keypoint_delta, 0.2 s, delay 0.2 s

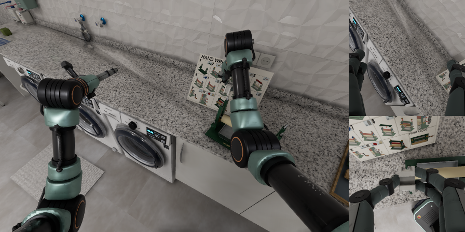R 245 444 570, 22 92 32, 76 4 -64, 19, tips 0 -18 145, 12 18 146, -12 18 146. L -287 372 500, -7 49 87, 87 -40 29, 126, tips 0 75 145, 12 -74 147, -12 -74 147. Base. Head 0 49. Camera 757, 0 75 66, 100 0 0

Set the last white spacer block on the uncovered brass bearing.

R500511502511503485489501504t500519491i500486495m500484494 L501500501 B500500500 E499500
